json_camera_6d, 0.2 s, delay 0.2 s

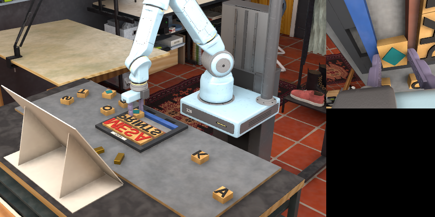R -92 0 1793, 1 89 45, -71 32 -62, 43. Base. Camera 855, -1 -89 -45
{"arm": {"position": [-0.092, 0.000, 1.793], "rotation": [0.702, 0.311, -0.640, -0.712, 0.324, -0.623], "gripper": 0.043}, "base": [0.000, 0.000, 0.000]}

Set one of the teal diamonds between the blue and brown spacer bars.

{"arm": {"position": [-0.093, 0.001, 1.794], "rotation": [0.703, 0.310, -0.641, -0.711, 0.323, -0.624], "gripper": 0.058}, "base": [0.000, 0.000, 0.000]}
